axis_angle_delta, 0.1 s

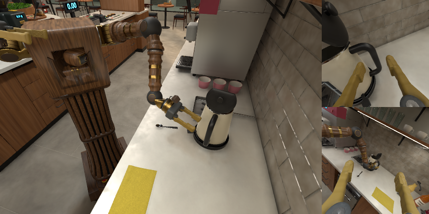R 388 -66 512, 31 93 -19, 94 -28 17, 100. L 668 383 174, 83 48 -28, 51 -86 0, 53. Camera 1018 23 659, -67 38 -64, 48 88 1

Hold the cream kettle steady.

right position: 0.0 0.0 0.0
left position: 1.4 1.0 -0.5; rotation: -0.19 0.05 0.98 0.4
